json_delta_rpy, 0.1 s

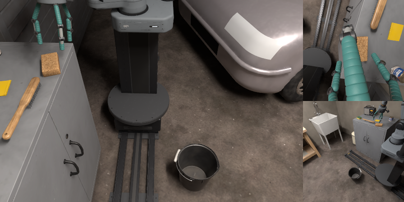R 464 -234 1018, 31 -5 -95, 85 -44 30, 105. Base. Camera 1220 125 1539, -68 -2 -73, -3 100 0

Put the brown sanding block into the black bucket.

{"arm": {"position": {"x": -3.7, "y": -12.2, "z": -3.2}, "rotation": {"roll": 1.5, "pitch": 0.1, "yaw": -3.9}}}
